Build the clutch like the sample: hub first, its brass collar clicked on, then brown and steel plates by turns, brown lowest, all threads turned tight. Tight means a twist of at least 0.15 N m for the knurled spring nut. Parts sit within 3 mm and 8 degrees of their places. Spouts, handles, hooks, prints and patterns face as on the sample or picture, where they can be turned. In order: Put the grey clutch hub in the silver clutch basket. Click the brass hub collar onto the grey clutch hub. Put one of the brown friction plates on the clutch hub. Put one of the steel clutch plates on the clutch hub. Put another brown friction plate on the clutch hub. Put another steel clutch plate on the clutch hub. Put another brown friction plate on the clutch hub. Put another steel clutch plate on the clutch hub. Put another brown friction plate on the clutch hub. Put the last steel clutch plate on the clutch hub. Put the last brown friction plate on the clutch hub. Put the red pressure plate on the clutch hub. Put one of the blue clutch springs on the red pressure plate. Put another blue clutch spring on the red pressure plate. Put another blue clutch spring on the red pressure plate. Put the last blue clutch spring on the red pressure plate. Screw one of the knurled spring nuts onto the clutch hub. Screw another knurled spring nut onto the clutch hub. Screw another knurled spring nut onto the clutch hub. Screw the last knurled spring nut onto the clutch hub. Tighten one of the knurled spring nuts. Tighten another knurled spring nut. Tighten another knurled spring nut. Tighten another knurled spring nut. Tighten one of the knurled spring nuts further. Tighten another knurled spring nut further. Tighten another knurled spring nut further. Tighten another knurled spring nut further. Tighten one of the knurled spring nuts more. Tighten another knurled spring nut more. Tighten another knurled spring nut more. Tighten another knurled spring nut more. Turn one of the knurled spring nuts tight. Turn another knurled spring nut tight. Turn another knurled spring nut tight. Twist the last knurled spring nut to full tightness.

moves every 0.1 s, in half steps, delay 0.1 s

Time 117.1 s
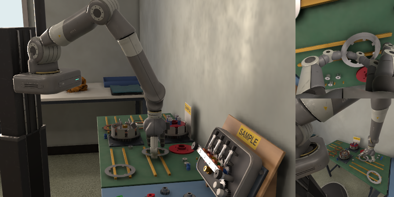C513 R506644610500600503507497600012t500480657i530614666m500516660r470612666e456489602

R496462502
R496442504500496500500
R497422506502494500500i500498501
R493408509502494500500i500496503
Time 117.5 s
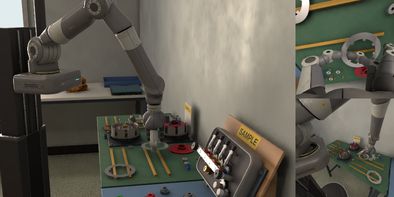C513 R506635610500600503505497600012t500480657i530616664m500516660r470612666e453483603

R486404519500494500500
R477412534500492502500
R461440557500492502500
R448470575500494502500
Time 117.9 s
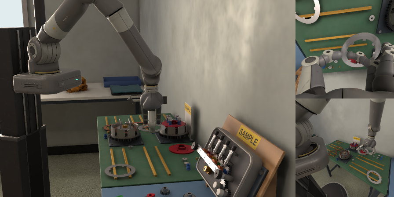C513 R503615615501600503500497600012t500480657i530612667m500516660r470612666e442468606

R443488583500494502500
R441496585502494500500
R441500585502494500500
R441502583500494502500
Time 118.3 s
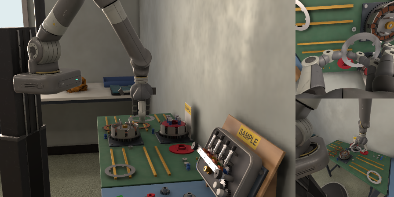C513 R492611630500600503495497600012t500480657i530612667m500516660r470612666e438459616

R443506581500492502500
R448510577502492500500
R459520560502494500500
R469530541
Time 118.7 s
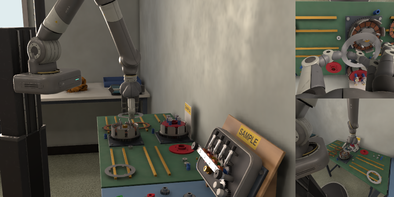C513 R478612650500600503489497599012t500480657i530612667m500516660r470612666e438455628

R480540528502496502500t500502500m500494496
R488542519
R491534513500498500500
R495524506500498500500
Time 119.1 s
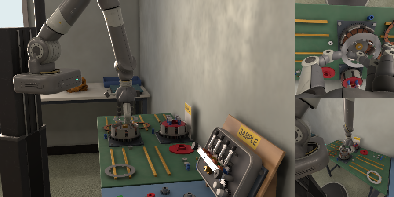C513 R473620657500600504487496599012t500480657i530612667m500516660r470612666e445458635

R496512502
hold
hold
hold
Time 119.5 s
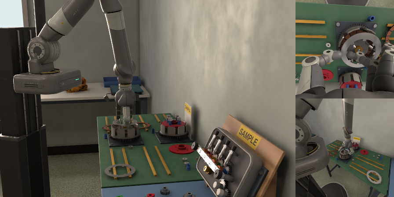C513 R472624658499600504486496599012t500481657i530612667m500516660r470612666e447461638

hold
hold
hold
R500506500502498500500
R502514498504496502500
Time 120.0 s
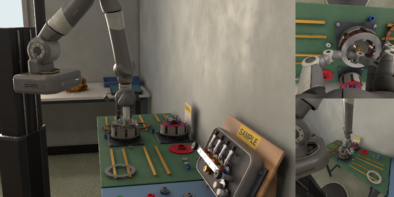C513 R472624658499600504486496599012t500481657i530612667m500516660r470612666e447460638

R502516498502496502500
R502516498500496500500
R500514500
R500510500
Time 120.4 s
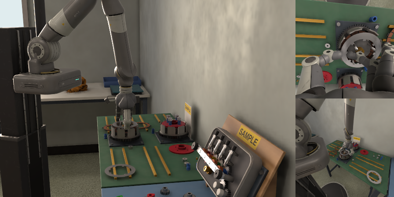C513 R472627658499600505483495598012t500481657i530612667m500516660r470612666e450463636

R500506500
hold
hold
Rt500501500i500499500m500495497
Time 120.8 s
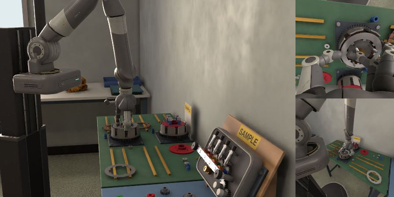C513 R473628658499600506482494598012t500480657i530613666m500516660r470613666e451465636

Ri500499500m500498499
Rt500499500i500501500m500501500r500501500
Rt500497500i500499501m500502500r500501500
Rt500496500i500499501m500504499r500499500
